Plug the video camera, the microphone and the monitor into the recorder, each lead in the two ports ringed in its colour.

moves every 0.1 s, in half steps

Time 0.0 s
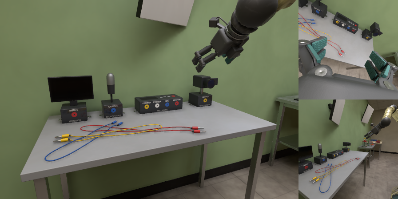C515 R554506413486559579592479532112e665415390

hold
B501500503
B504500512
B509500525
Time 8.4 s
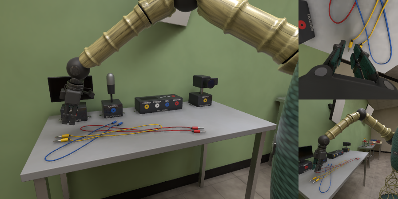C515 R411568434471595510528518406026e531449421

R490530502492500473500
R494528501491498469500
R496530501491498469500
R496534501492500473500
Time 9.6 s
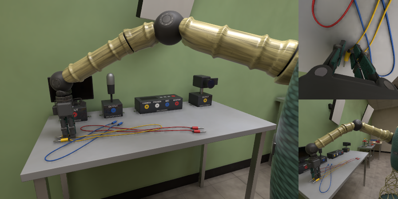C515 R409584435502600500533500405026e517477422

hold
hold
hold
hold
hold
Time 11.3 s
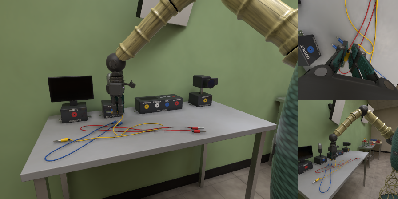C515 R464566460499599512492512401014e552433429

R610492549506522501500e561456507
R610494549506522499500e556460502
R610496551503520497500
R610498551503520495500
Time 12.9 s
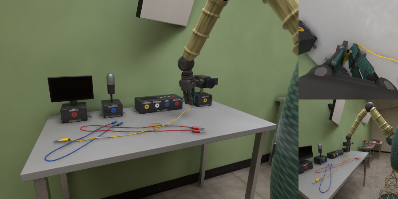C515 R562567505521595523436531430014e586414433

R607508555511526485500
R607510555510528481500
R606512558513528475500
R604514558516530470500
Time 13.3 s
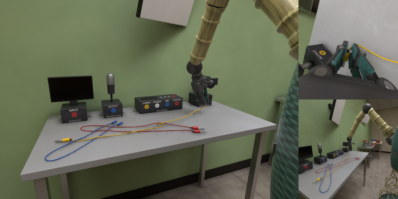C515 R586570518540589524428546447014e578420436

R588514554517530467500
R570514547519528465500e392582512
R548512540519524467500
R529512530517518474500
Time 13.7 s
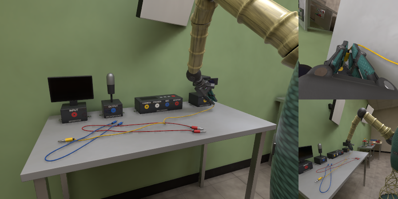C515 R600573528563574523433567469014e558435439

R514512524514512480500
R503510520511508487500
R499506513
R498502502502502500500
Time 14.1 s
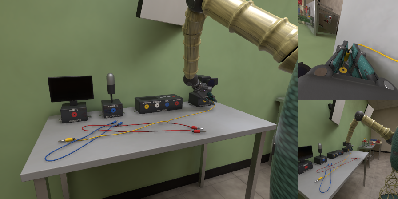C515 R602575531570567524437574477014e548446439

hold
hold
hold
hold
R498500500
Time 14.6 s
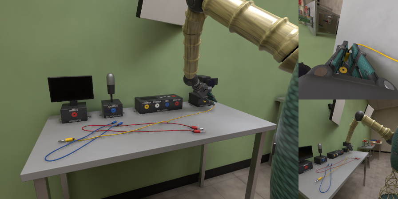C515 R602575531570567524437574478014e548446439

R498504502
R497506505500500498500
R497506507
R497506507
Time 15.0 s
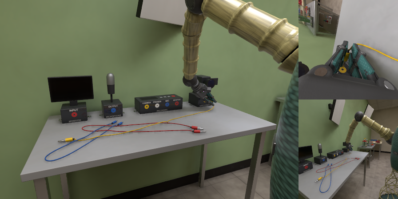C515 R601576532571567524437574477014e547447440

R497504507
R498502509498498500500
R496502509
R496500509
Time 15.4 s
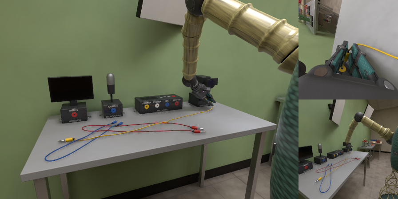C515 R600577534570567524437574476014e548448442

R496500509
R496498509
R498498509
R496500511
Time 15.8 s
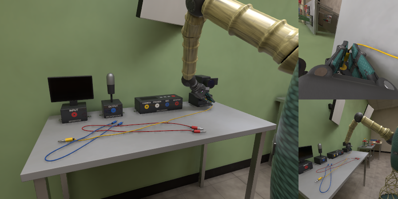C515 R600577536570567523437574477014e549449443

R494502512
R494500510500500500500
R494500510
R494500510
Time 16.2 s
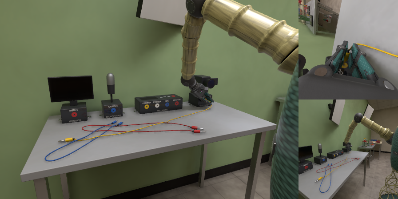C515 R599577538571567523437574477014e549450444

R494500512
R493502514
R495500513
R493500514
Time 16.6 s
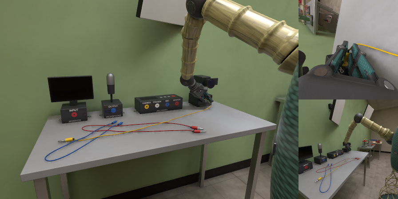C515 R598577540571567523437574477014e549451445

R493502516
R492502520
R491502523
R490502521
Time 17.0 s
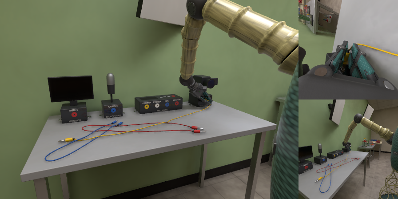C515 R598577541571567522437574477014e550452447

R492502518
R492502518
R492502518
R490502521
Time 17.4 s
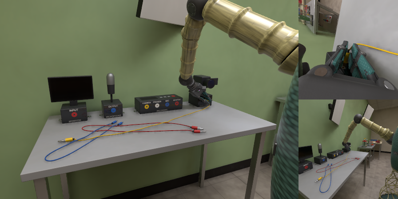C515 R597577543571567521437574477014e551452448

R498504502500500500500
R498502502502496502500
hold
hold
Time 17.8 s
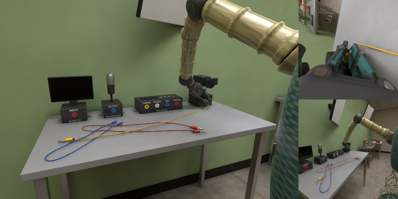C515 R597577543571567522437574477014e550452447

hold
hold
hold
R498502500502496502500
R498502498
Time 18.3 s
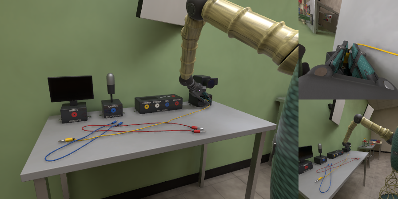C515 R598577543571567523437574477014e550452447

hold
hold
hold
R500500498500498500512
R500498498
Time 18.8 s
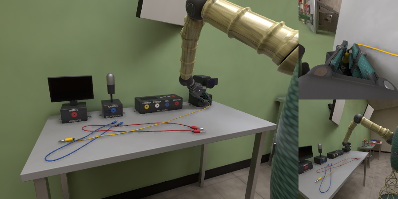C515 R597577542571567523437574477023e549452446

hold
R497494497
R486484483497498505500
R472472469496494509500
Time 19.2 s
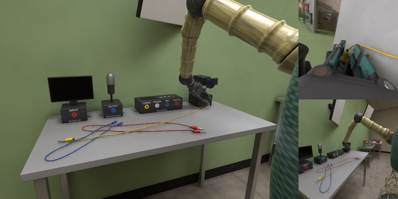C515 R595575540569569524436573475026e550449445

R469472462493488522500
R466478461488482536500
R464484461488476544500
R458488460488474548500
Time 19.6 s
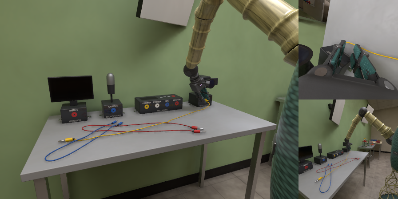C515 R588570532544586527424551460026e566431441

R449488456491472549500
R441486450493470549500
R431486442496466544500e650448502
R417486435497462540500e632464503
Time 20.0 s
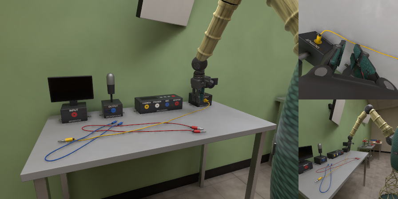C515 R573567520506596529424524439026e597416440

R408486429497462531500
R401486426499464523500
R397486425501466512500
R397488425501468506500
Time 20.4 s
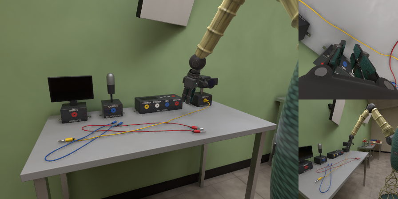C515 R552564504486595528441514421026e606411437

R397490425500470502500
R397490427498470500500
R398492429498472498500
R398494429500472500500e464502488
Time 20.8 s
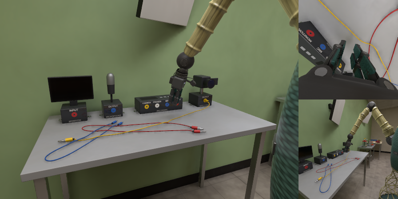C515 R530562488481595524459515410026e597410432

R396494430500474500500e463504490
R396492432500474500500
R394494432500474502500
R394496432500476502500
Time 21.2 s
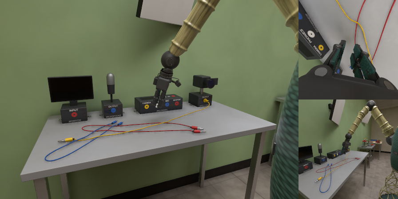C515 R508561473477595521477516404026e587411428

R394496432500478500500
R395496434500478498500
R395496434500478498500
R395496434500478498500e456526506
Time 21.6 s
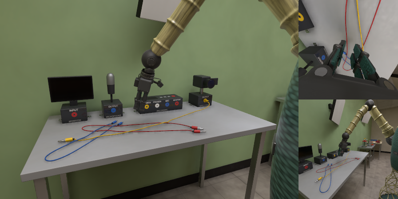C515 R485560458476595518493517402026e575414425

R395498434500478498500e452530507
R395500436500478498500e447532502
R395500436500478498500e444532496
R395500436500480500500e441534495
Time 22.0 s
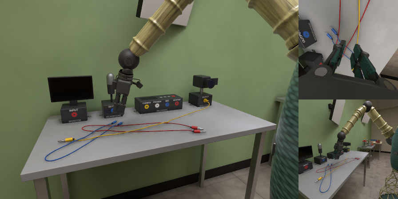C515 R461559444475596514510517402026e563421425

R393500438500480502500e441536493
R393502438501480504500
R396504440501480506500
R399506443502480508500
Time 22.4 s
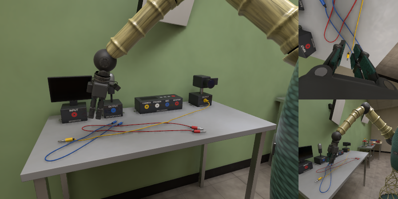C515 R438560431472595511524518405026e550429422

R409508451502482510500
R423512458502484510500
R439516469502488510500
R455518482502492508500
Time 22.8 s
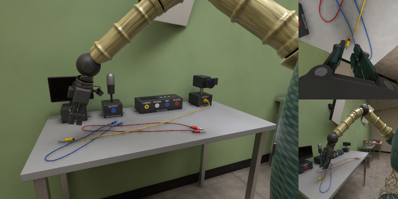C515 R422563422465593509533521408026e539437419

R475512491
R493504497500498502500
hold
hold
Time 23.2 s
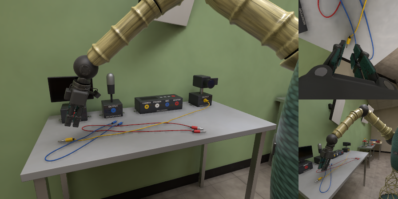C515 R421564422464593509534522409026e537439418

R494512508498500492500
R489526513498500484500
R487534515497500476500
R490532510496500472500e467566524
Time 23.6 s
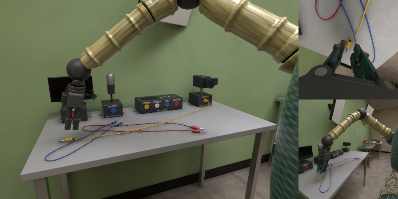C515 R418569424477597507537515408026e533447422

R492528508493502471500
R494530510493502469500
R495534505493500471500
R497536503497500476500
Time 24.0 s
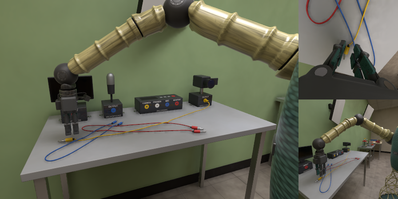C515 R417576426499600502538502408026e525462424

R497536503499500488500
R498536502
R500528502500500500500
R500518500
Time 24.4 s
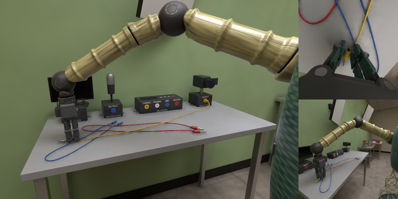C515 R417583426503600502539500408026e521470423

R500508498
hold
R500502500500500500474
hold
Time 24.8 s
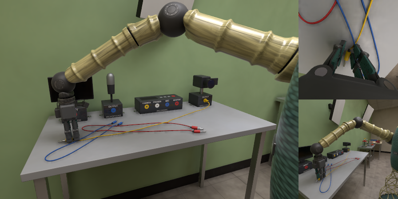C515 R417584426503600502539500408020e520470423

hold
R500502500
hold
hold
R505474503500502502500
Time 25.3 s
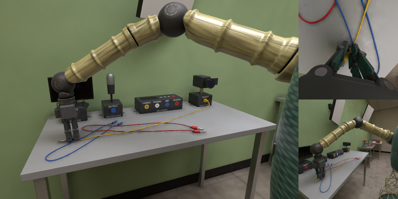C515 R417584426503600502539500408014e520470423

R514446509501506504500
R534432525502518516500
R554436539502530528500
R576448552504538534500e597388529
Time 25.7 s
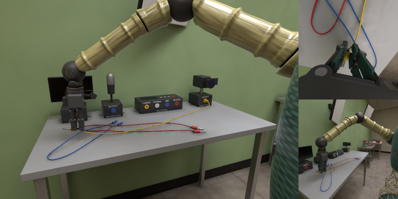C515 R423571431491600504526506404015e532453426

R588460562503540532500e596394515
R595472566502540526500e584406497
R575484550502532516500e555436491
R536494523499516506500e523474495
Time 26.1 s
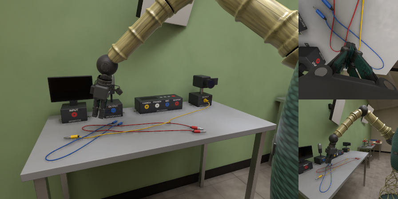C515 R442565444473596510496510401000e549434428

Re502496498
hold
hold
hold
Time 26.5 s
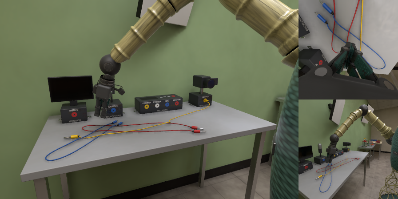C515 R443565445473596510494509401000e550433427

R500500500500500500526
R500500500
hold
hold
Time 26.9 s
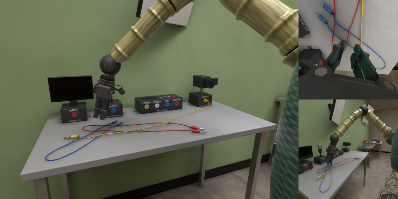C515 R443565445473596510494509401026e550433427

R495496495500496500500
R483488488502490502500
R468484475507482505500
R450486460510474506500
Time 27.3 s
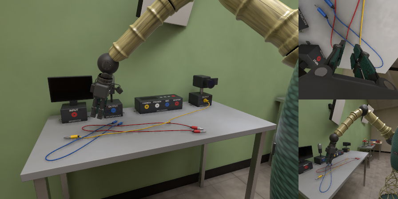C515 R441563443472595510499510401026e549433426

R437494451509472504500
R436502455509476504500
R444508462507482505500
R456512471505486503500
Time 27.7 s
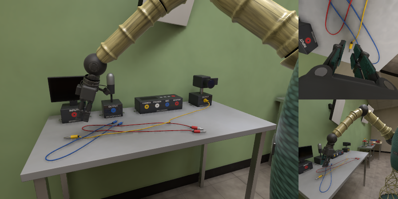C515 R426563432466593511519518404026e541437422

R471514480503490503500
R486510491
hold
R500498500
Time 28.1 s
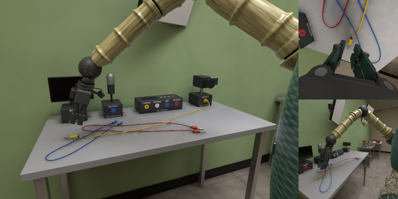C515 R422565430464593511523520405026e538440421

hold
R498504502499500496500
R495514503498500490500
R493524506496500482500
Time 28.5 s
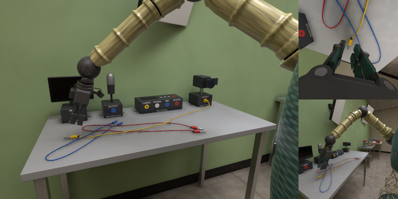C515 R422566430468594510524518405026e537442422

R492528508494500475500
R494528508493500471500
R495528505493498469500e465568516
R497530503493498469500e463570510
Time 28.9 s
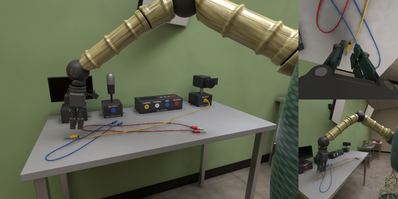C515 R420572432488599505527508404026e530455426

R496532501494500473500
R496534501496500481500
R498536500498500490500
R500534502
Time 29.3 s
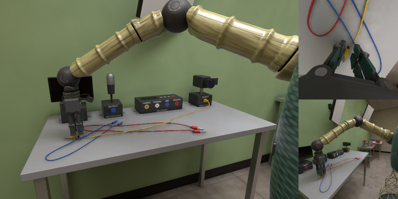C515 R419580432504600501528500404026e524467426

R500524502
R500514500
hold
hold
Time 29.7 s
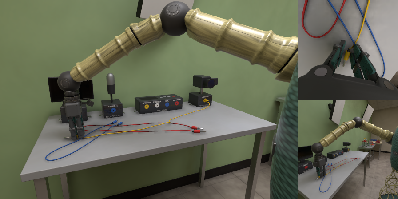C515 R420584433504600501528500404026e523469426

R500502500500500500474
hold
hold
hold
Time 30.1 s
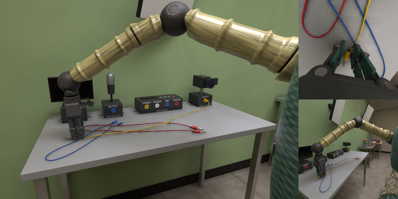C515 R420584433504600501528500404026e522469426

hold
hold
hold
hold
R505474503
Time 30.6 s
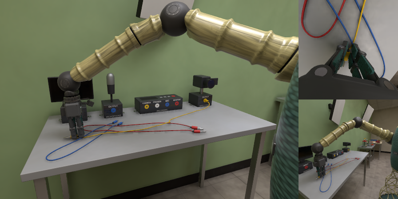C515 R420584433504600501528500404014e522469426

R512448508501504504500
R532434521502516516500
R553436533502528526500
R570446547503534532500e594392526
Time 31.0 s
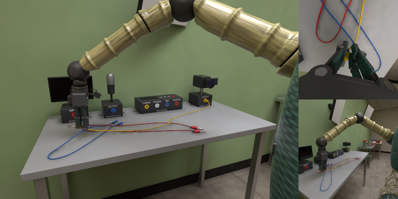C515 R426572437493600503516504401014e533453429

R584460555506538534500e593396513
R592472559504540528500e584406497
R598478562503540520500
R599486564499538513500
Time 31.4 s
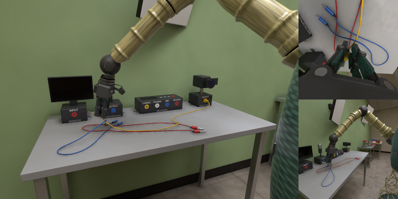C515 R446565450473596511485507401014e552433429

R601494565497538507500
R601498565495538503500
R599500565492538502500
R599504565492538502500
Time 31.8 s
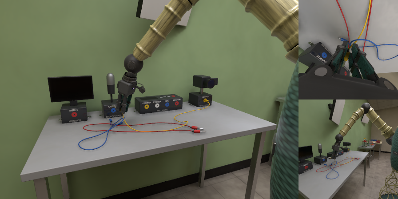C515 R468564464472595515457502410014e563424430

R600510567492540502500
R598512568490542502500e547490526
R594514569486542501500
R587520566476542501500
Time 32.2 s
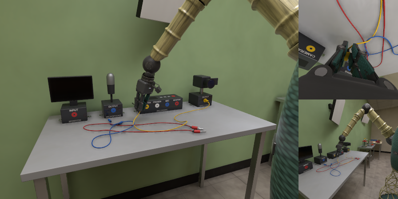C515 R489567479475596515431493427014e575422436

R575522561468540503500
R557522551464532506500
R540520540464526506500
R524516532468522505500
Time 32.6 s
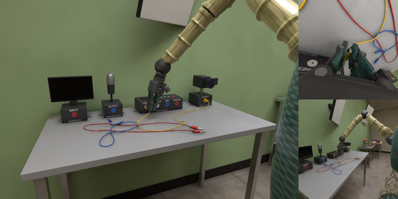C515 R502572491473596496416475452014e595432457

R514514524473518506500
R504514519481514504500
R500512518486512503500
R498508511
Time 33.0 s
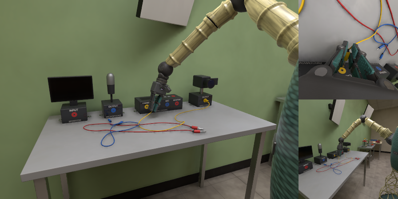C515 R504574495469594485413466465014e603441467

hold
hold
hold
hold
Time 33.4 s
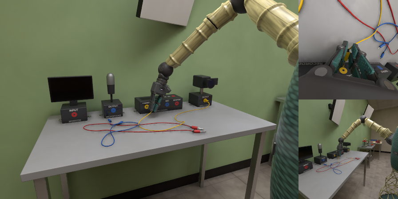C515 R504575496469594484412465467014e603442467

hold
R500498498
R497498497
hold
